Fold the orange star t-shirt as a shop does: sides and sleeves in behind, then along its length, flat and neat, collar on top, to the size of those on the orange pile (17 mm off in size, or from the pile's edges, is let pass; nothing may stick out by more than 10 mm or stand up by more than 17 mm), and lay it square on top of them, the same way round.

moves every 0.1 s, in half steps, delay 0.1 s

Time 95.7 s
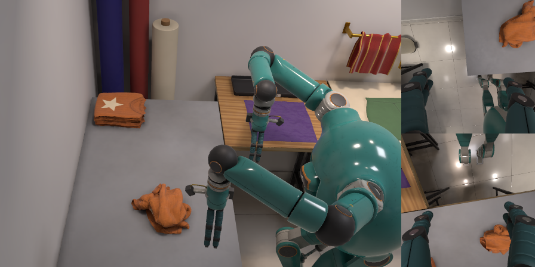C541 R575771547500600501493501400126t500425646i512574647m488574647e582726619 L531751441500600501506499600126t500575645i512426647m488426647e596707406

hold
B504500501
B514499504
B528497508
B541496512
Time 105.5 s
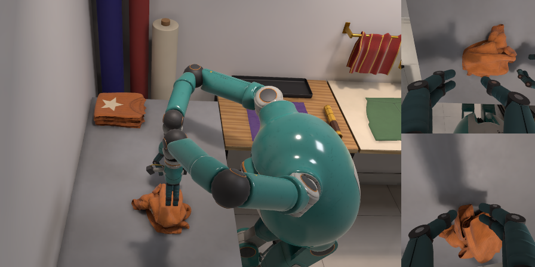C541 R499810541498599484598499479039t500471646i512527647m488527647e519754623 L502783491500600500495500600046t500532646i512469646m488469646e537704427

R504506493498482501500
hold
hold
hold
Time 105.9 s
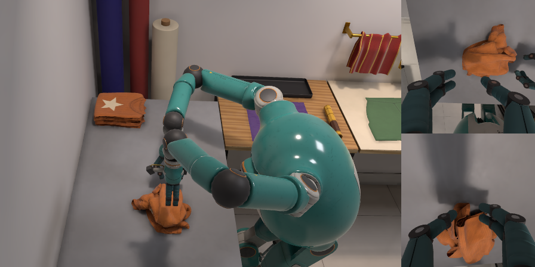C541 R500811540499598483600500494039t500471646i512527647m488527647e518755622 L502783491500600500495500600046t500532646i512469646m488469646e537704427

R499514498496500501500
R498528493491500501500
R498534493489500501500
R499534491489500501500
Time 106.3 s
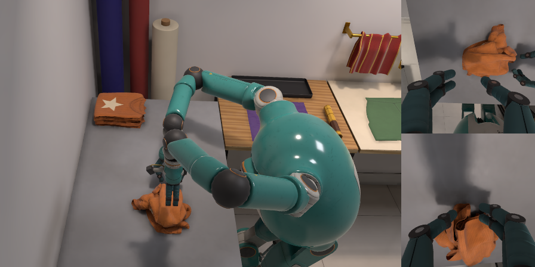C541 R500815539499598478600500494039t500471646i512527647m488527647e519757623 L502783491500600500495500600046t500532646i512469646m488469646e537704427

R499526491
R500516494496500501500
R500512494
R500512494
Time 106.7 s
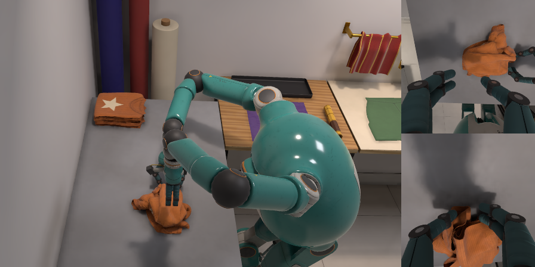C541 R499820537499596474600500494039t500471646i512527647m488527647e520761624 L502783491500600500495500600046t500532646i512469646m488469646e537703427

R500514494
R499514496
hold
L500500500
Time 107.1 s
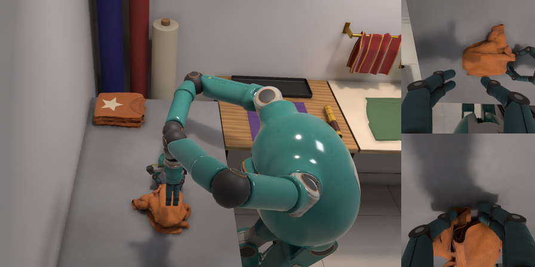C541 R499822536498596474600500494039t500471646i512527646m488527647e520763623 L503783491500600500495500600046t500532646i512469646m488469646e537703427

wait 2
Ri500501501
Rt500505500i500496501m500494500
hold
Rt500505500m500494500
Rt500505500i500495500m500494500
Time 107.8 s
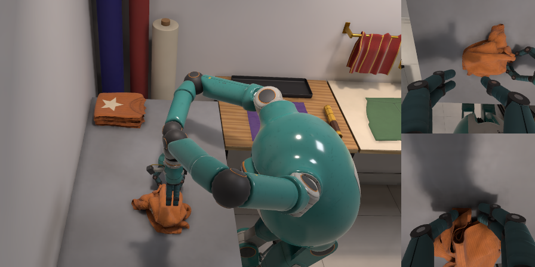C541 R499822536499596474600499494033t500474646i512527646m488524647e520763623 L503783491500600500495500600046t500532646i512469646m488469646e537703427

Rt500505500m500494500
Rt500505500i500495500m500494500
Rt500505500m500494500
Rt500505500m500494500
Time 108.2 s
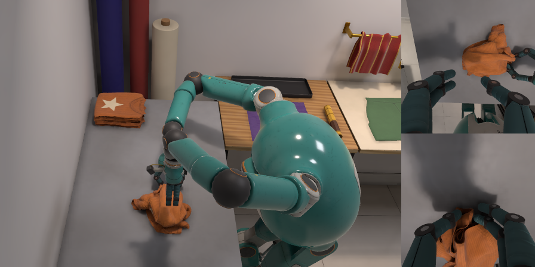C541 R499822536499596474600499494024t500480646i512526646m488517647e520763623 L503783491500600500495500600046t500532646i512469646m488469646e537703427

R498508499t500505500i500495500m500494500
Rt500505500i500500501m500494500
Rt500505500m500494499
Rt500505500m500494499
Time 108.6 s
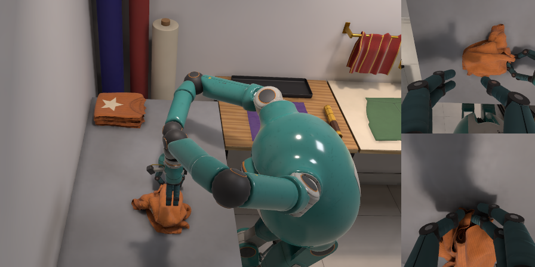C541 R500822536499596474600499494014t500486646i512525646m488510647e520763623 L503783491500600500495500600046t500532646i512469646m488469646e537703427

Rt500505500m500494500
Rt500506500m500495500
Rt500506500m500495500
Rt500506499
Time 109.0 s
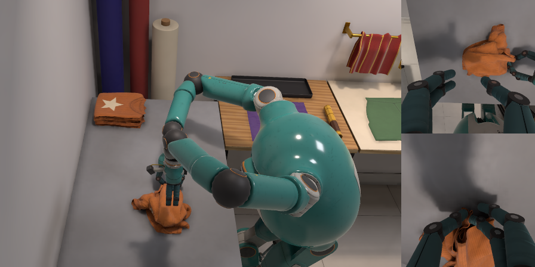C541 R499822536499596474600499494006t500491646i512526646m488505647e520763623 L503783491500600500495500600046t500532646i512469646m488469646e537703427

Rt500507497i500496499m500493497
Rt500519489i500485496m500483491
Rt500529481i500476492m500475485
Rt500531478i500477491m500472483
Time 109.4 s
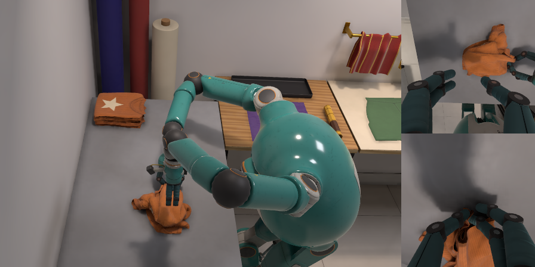C541 R499823536499596474600500494000t500496645i512518644m488505648e520763623 L503783491500600500495500600046t500532646i512469646m488469646e537703427

Rt500525483i500488496m500473485
Rt500518489i500498500m500476488
Rt500513493i500503502m500481491
Rt500511495i500504502m500482492
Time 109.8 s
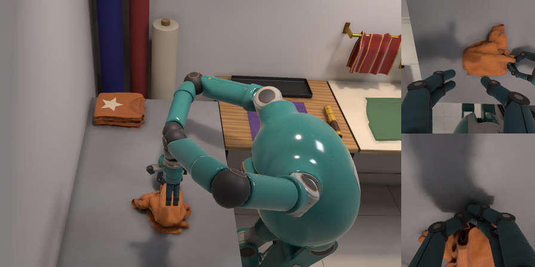C541 R499823536498596474600500494000t500500643i512508642m488506648e520763623 L502783491500600500495500600046t500532646i512469646m488469646e537703427

hold
Rm500482492
Rt500514492i500498499m500480490
Rt500517489i500495498m500477488
Rt500520487i500493497m500475486
Rt500522485i500492497m500472485
Rt500525482i500491496m500470483
Rt500526481i500490496m500469482
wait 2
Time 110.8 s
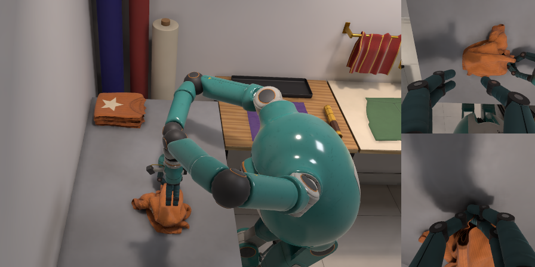C541 R499823536498596474600500494000t500501643i512506642m488506649e520763623 L502783491500600500495500600046t500532646i512469646m488469646e537703427

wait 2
R501492504502500499500 L500498494502488501500
R501480511504500499500t500526481 L500496487504476499500
R499474510504500501500t500524483i500493496m500471483 L498496485505472497500
R499476510504500501500t500519488i500497499m500475487 L498496485505470497500
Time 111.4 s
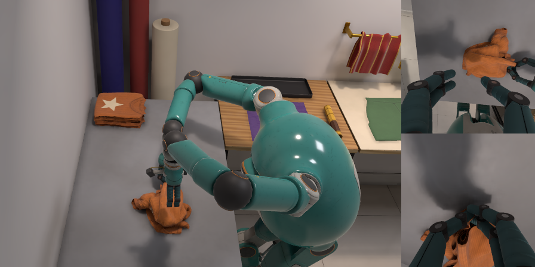C541 R499820537499597475600500494000t500501643i512506642m488506649e520762623 L502782489501600502484498599046t500532646i512469646m488469646e538704425

R500476513504500499500t500514492i500502501m500480490 L498498485505470497500
R500476513504500499500t500511494i500503501m500482491 L499496483507470498500
R501476511504500499500i500502501 L499496483507470498500
R501476511504500499500 L500496485505472497500
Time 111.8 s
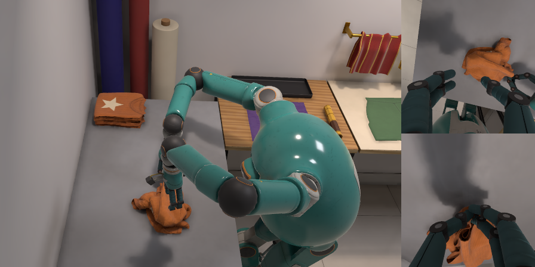C541 R499815540499598478600500494000t500501643i512509643m488507649e520758624 L502781486501600507461494592046t500532646i512469646m488469646e541704421

R500478513 L500498485505472497500
R498478512504500499500 L498498485505470497500e517496484
R501476511 L498496485505470497500
R501474511504500501500 L499496483505472497500
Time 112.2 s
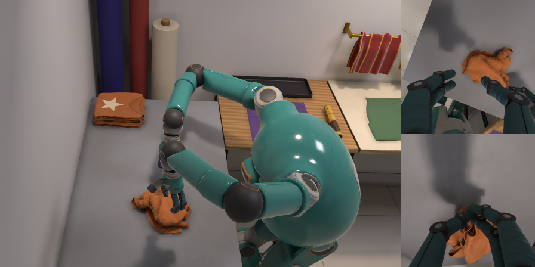C541 R500810542499598481600500494000t500501643i512510643m488507649e520755625 L502781482501599511442492581046t500532646i512469646m488469646e544705417

R499474510 L498496485507472496500
R498470508 L498498487508472494500
R500468506e503476505 L496498486507472492500
R500468506 L496498486507472492500
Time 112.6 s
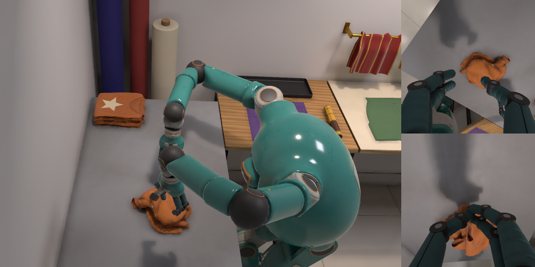C541 R500804544499598483600500494000t500501643i512510643m488507649e521751626 L501780479502599517425490566046t500532646i512469646m488469646e548705414

R500468506 L495496488506472494500
R500468506 L495496488506472494500
R500468506 L496496486507472492500e511500491
R500468506 L496498486507472492500e511500491
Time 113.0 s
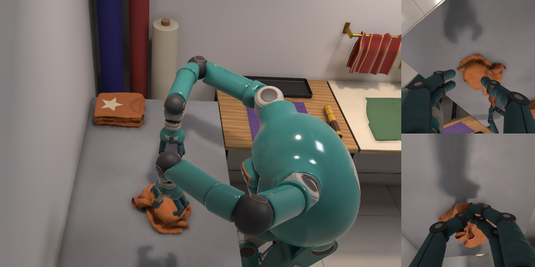C541 R500796546498598482600500494000t500501643i512510643m488507649e521747627 L500779476503597523412492547046t500532646i512469646m488469646e550707411

R500468506 L496498486507472492500
R498468508 L498498487507472492500
R500468508 L498498487506472494500e510518480
R500468506 L496498486506472494500
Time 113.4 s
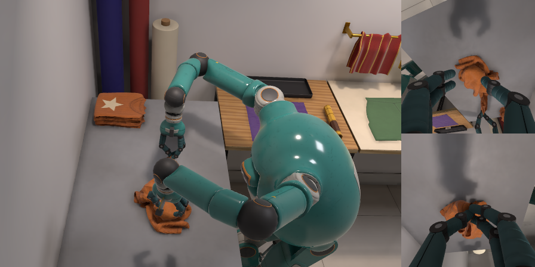C541 R500789547499598482600500494000t500501643i512510643m488507649e522743628 L500778474504596529404496527046t500532646i512469646m488469646e552708408

R501468504 L496498486507472492500
R500470506 L497496489506474494500
R501482504 L498498493503484497500
L499500498502494499500
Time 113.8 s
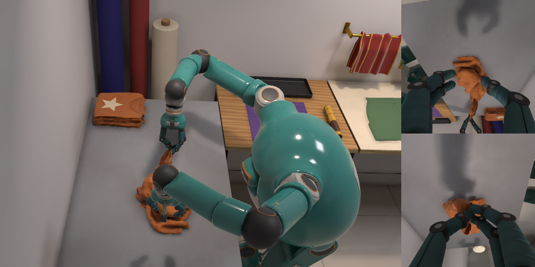C541 R500783549499598482600500494000t500501643i512510643m488507649e523740629 L499778471502594534400500507046t500532646i512469646m488469646e555711404

hold
hold
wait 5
R500494500 L500498500
R499470498498502508500 L499496496502500501500
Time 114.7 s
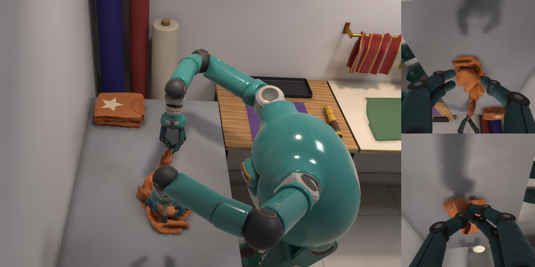C541 R500783549499598482600500494000t500501643i512510643m488507649e523740629 L499778471502594534400500506046t500532646i512469646m488469646e555711404

R496446493495504515500 L498494493504500499500
R497436491495506517500 L499492491506500500500
R499434491495506517500e508466500 L499492491506500500500
R499434491495506517500e509462499 L499492491506500500500
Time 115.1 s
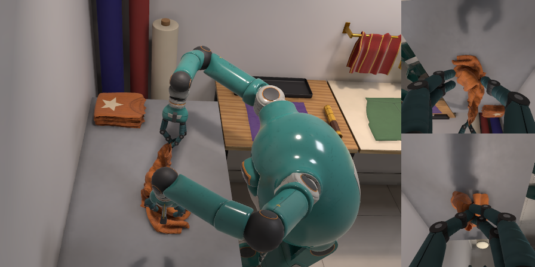C541 R499773547489597480599509491000t500501643i512510643m488507649e524735629 L498776470502593537400500506046t500532646i512469646m488469646e556712403

R497434489495506517500 L499492491506500500500
R497436489495506517500 L497494491506500500500
R497434491495506517500 L497492491506500500500
R499436491495504517500 L498492493504500499500
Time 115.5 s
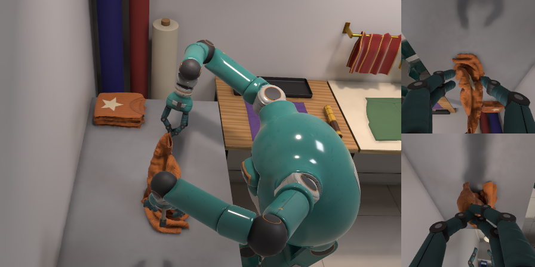C541 R499758545475594477597522486000t500501643i512510643m488507649e526728628 L498775468502591541400500506046t500532646i512469646m488469646e558713401

R499434491495504517500 L498492493506500500500
R497436491495506517500 L497492491506500500500
R497434489494506519500e509464490 L497492491507500498500
R497436489494506519500 L499492491507500498500
